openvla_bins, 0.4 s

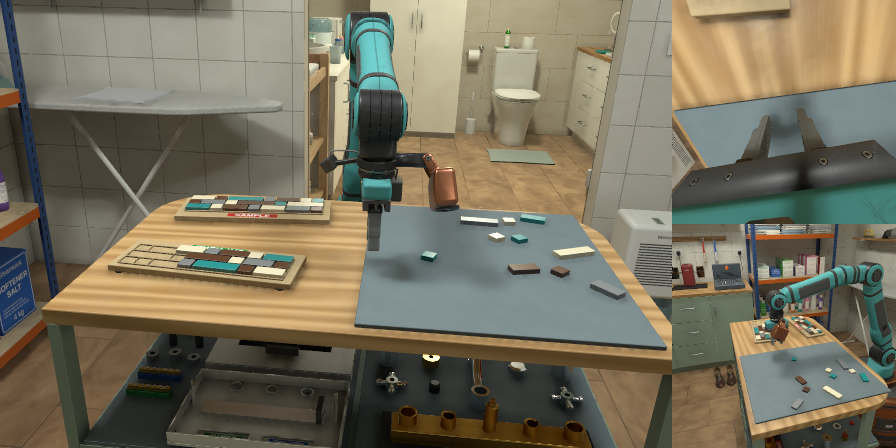R 67 27 1094, -2 93 37, 2 -37 93, 36. Camera 492, 2 -93 -37

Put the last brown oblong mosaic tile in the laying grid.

201 129 128 128 118 124 83
